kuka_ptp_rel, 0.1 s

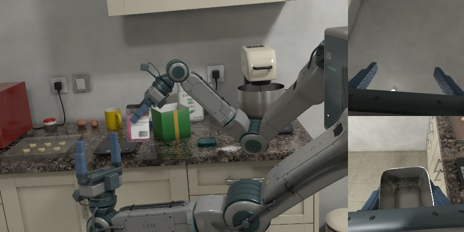R joints 35 28 106 34 -90 4, 700 -372 216, 74 12 -67, 13 -99 -4, 73. L joints 47 -15 34 -19 97 13, 720 25 260, -1 -15 99, 44 89 14, 110. Torso joints 795. Camera 442 962 560, 9 -96 -25, -99 -7 -8

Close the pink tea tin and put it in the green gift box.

R: PTP_REL {A1 1.58, A2 -2.63, A3 0.25, A4 0.13, A5 -1.97, A6 -1.95}
R: GRIP(63.3)
